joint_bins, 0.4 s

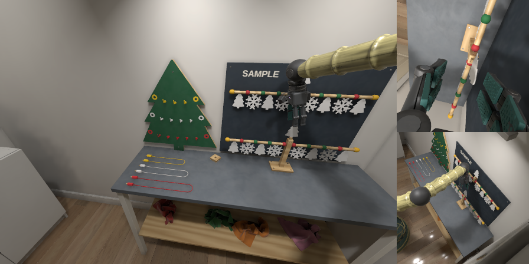R joints 150 37 13 84 125 79 -64, 762 -552 331, -7 -25 -97, 96 -26 0, 60. Torso joints 561. Base. Head -6 30. Camera 141 -11 655, 86 -9 -50, -10 -99 0

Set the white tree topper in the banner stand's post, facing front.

153 124 128 158 133 133 146 137 128 128 128 128 128 128
